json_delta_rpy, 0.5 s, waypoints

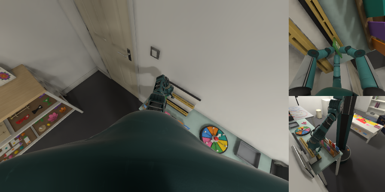R 549 -154 895, 0 0 -100, 7 100 0, 16, tips 0 -16 152, 14 8 152, -15 8 152. Base. Camera 94 6 1717, 46 4 -89, 9 -100 0

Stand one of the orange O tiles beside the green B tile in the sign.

{"arm": {"position": {"x": -15.0, "y": 35.1, "z": 31.6}, "rotation": {"roll": -0.4, "pitch": -0.6, "yaw": 0.1}, "grip": 0.15, "thumb": {"thumb_x": 0.0, "thumb_y": -3.7, "thumb_z": 0.0}, "index": {"index_x": 3.0, "index_y": 2.0, "index_z": 0.0}, "middle": {"middle_x": -2.2, "middle_y": 1.1, "middle_z": 0.1}}}
